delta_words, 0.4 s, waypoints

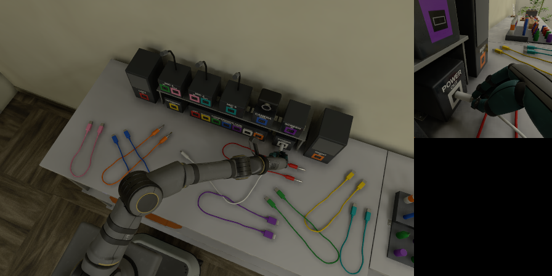R 240 965 387, 26 71 65, 93 0 -37, 0, tips 13 34 104, 20 46 105, 7 42 105. Base. Camera 1000, -1 91 42, 100 1 0

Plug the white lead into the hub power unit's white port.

R right 1 up 1 away 9 tipaway 0t504532482i496484493m497485491 B500500500
